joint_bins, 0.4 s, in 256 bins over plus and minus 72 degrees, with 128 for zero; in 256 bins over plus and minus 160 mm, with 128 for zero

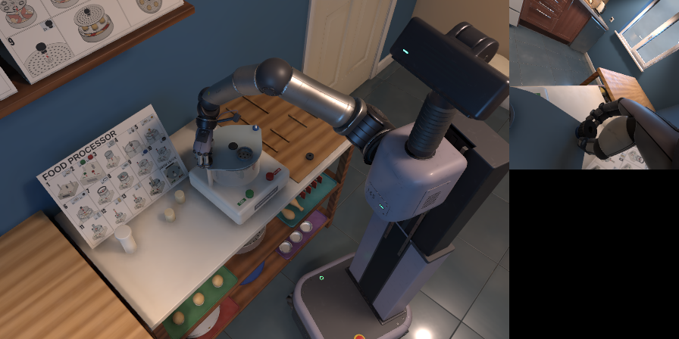R joints 129 26 -42 86 -115 65 45, 434 -417 217, 0 0 -100, 68 73 0, 22, tips 12 22 104, 21 57 105, 6 56 105, -8 34 51. Torso joints 839. Base. Camera 663 388 1257, -27 -54 -80, -90 44 0

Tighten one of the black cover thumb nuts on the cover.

141 117 133 160 188 80 139 24 128 128 128 128 128 128 128 128 128 128 128 127 129 128 128 128
